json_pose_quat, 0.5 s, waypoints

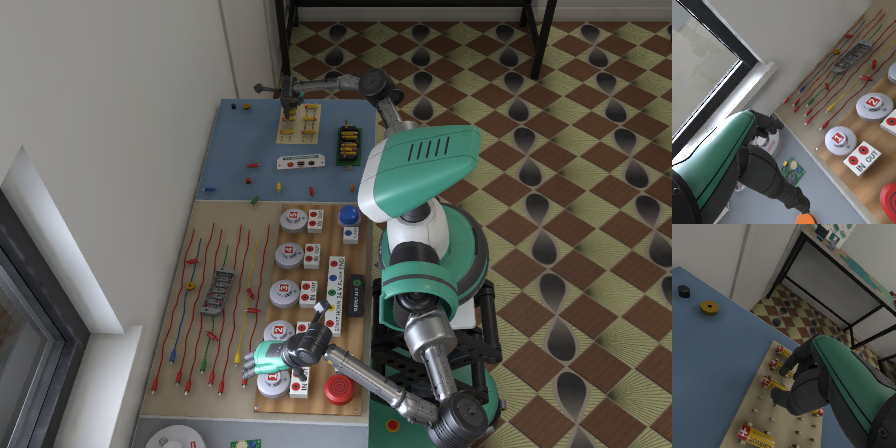R 467 -729 39, 9 -1 -100, 0 -100 1, 9, tips 15 30 125, 15 64 125, 6 44 74, -10 40 66, -21 40 60. L 359 375 245, 0 0 -100, -97 26 0, 96, tips 15 12 123, 21 -106 124, 4 -106 125, -13 -107 122, -28 -104 102. Base. Camera 145 1052 1563, 6 -64 -77, -100 -5 -4
{"right": {"position": [0.467, -0.729, 0.039], "rotation": [0.004, 0.999, 0.000, 0.045], "gripper": 0.009, "thumb": [0.015, 0.030, 0.125], "index": [0.015, 0.064, 0.125], "middle": [0.006, 0.044, 0.074], "ring": [-0.010, 0.040, 0.066], "little": [-0.021, 0.040, 0.060]}, "left": {"position": [0.359, 0.375, 0.245], "rotation": [0.001, -0.610, 0.793, 0.000], "gripper": 0.096, "thumb": [0.015, 0.012, 0.123], "index": [0.021, -0.106, 0.124], "middle": [0.004, -0.106, 0.125], "ring": [-0.013, -0.107, 0.122], "little": [-0.028, -0.104, 0.102]}, "base": [0.000, 0.000, 0.000]}

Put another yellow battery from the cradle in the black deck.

{"right": {"position": [0.465, -0.729, 0.018], "rotation": [-0.001, 0.999, 0.000, 0.043], "thumb": [0.016, 0.030, 0.124], "middle": [0.006, 0.044, 0.075], "ring": [-0.010, 0.040, 0.065]}}
